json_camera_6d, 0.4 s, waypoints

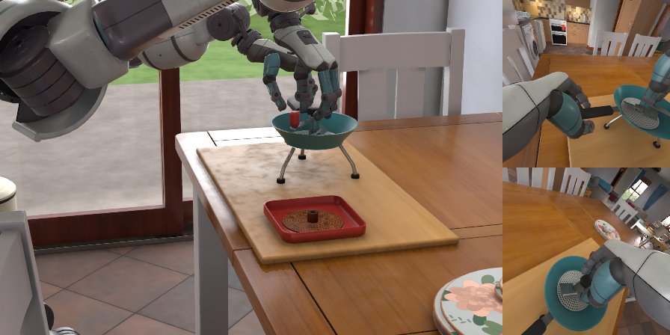R 130 -124 1734, 0 94 33, 58 27 -77, 36, tips 21 30 153, 33 86 154, 9 86 155. L 94 -149 1909, 14 95 -30, -97 7 -22, 30, tips 21 -33 153, 30 -83 155, 6 -83 155. Camera 1406, 1 -94 -34
{"right": {"position": [0.130, -0.124, 1.734], "rotation": [0.815, -0.191, 0.547, 0.579, 0.275, -0.767], "gripper": 0.036, "thumb": [0.021, 0.030, 0.153], "index": [0.033, 0.086, 0.154], "middle": [0.009, 0.086, 0.155]}, "left": {"position": [0.094, -0.149, 1.909], "rotation": [0.189, -0.318, -0.929, -0.972, 0.074, -0.223], "gripper": 0.030, "thumb": [0.021, -0.033, 0.153], "index": [0.030, -0.083, 0.155], "middle": [0.006, -0.083, 0.155]}}

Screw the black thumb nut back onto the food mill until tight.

{"right": {"position": [0.129, -0.124, 1.732], "rotation": [0.131, -0.336, 0.933, 0.991, 0.049, -0.122], "gripper": 0.037, "thumb": [0.021, 0.030, 0.153], "index": [0.033, 0.087, 0.154], "middle": [0.009, 0.086, 0.155]}, "left": {"position": [0.094, -0.149, 1.909], "rotation": [0.183, -0.317, -0.931, -0.974, 0.072, -0.216], "gripper": 0.030, "thumb": [0.021, -0.033, 0.153], "index": [0.030, -0.083, 0.155], "middle": [0.006, -0.083, 0.154]}}
